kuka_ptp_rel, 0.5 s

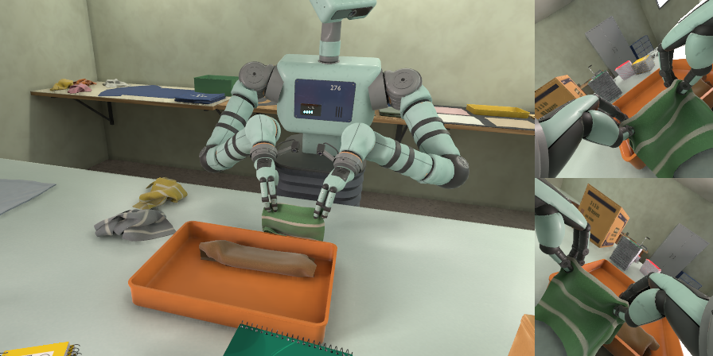R joints 43 23 -28 115 42 -97 78, 548 -55 116, 21 25 -95, 97 7 23, 0, tips 14 36 103, 18 48 105, 4 48 105. L joints 52 36 -41 115 46 -91 92, 549 53 115, 21 -26 -94, -97 6 -23, 0, tips 16 -39 102, 18 -50 106, 3 -39 102. Torso joints 190. Base. Camera 1253 99 470, -90 -22 -37, -25 97 3

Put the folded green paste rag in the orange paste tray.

R: PTP_REL {A1 5.90, A2 -0.36, A3 0.88, A4 -13.28, A5 1.04, A6 8.59, A7 -6.18}
L: PTP_REL {A1 4.85, A2 -1.92, A3 0.19, A4 -13.39, A5 1.08, A6 8.76, A7 -7.90}
